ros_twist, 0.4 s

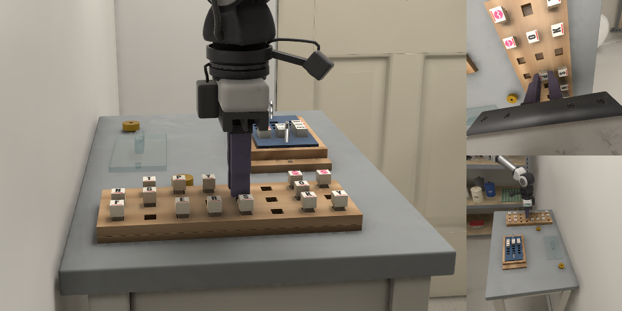R 696 -111 902, 0 0 -100, 36 93 0, 15. Base. Camera 1052 552 1168, -44 -84 -30, -88 47 0

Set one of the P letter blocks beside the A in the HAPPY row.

twist: {linear: {x: -0.001, y: -0.002, z: 0.038}, angular: {x: 0.00, y: 0.00, z: -0.01}}
gripper: {position: 0.000}
cmd_vel: {linear: {x: 0.000, y: 0.000}, angular: {z: 0.000}}
